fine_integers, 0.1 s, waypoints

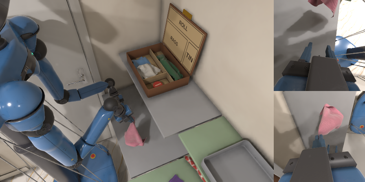R 438 -83 255, 41 3 -91, -91 -8 -41, 2. L 416 100 93, 7 -67 -74, -100 -5 -5, 49. Base. Camera 303 -669 1196, 20 63 -75, 93 -36 -5
43759,-8316,25458,-20655,18941,-4072,218,41642,10047,9312,18373,-17887,7651,4859,0,0,0

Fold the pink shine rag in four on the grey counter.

43777,-8311,28364,-20652,18949,-4068,40,41662,10054,9383,18405,-17894,7654,4858,10,25,-4
